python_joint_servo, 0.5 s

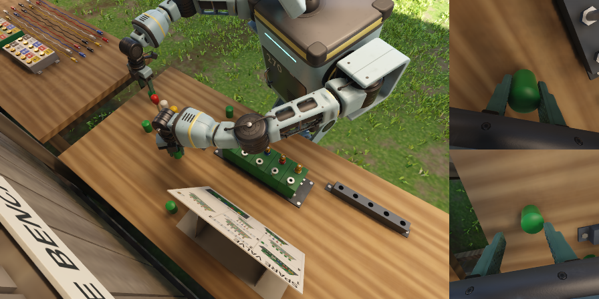R joints 99 54 -95 75 88 -77 -3, 544 -420 81, 0 1 -100, -42 91 1, 56. L joints 93 -5 -92 48 80 -79 123, 560 -33 44, 0 -1 -100, -94 35 -1, 35. Torso joints 473. Base. Camera 611 526 904, -23 -47 -85, -88 48 -3
right.servo_j([1.724, 0.941, -1.654, 1.312, 1.542, -1.347, -0.053])
right.gripper.move(0.056)
left.servo_j([1.629, -0.084, -1.613, 0.833, 1.401, -1.383, 2.152])
left.gripper.move(0.035)
torso.move(0.473)
base.move(0.000, 0.000, 0.000)

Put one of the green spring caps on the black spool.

right.servo_j([1.727, 0.943, -1.653, 1.314, 1.542, -1.349, -0.053])
left.servo_j([1.753, 0.175, -1.622, 1.453, 1.455, -1.484, 2.261])
left.gripper.move(0.000)
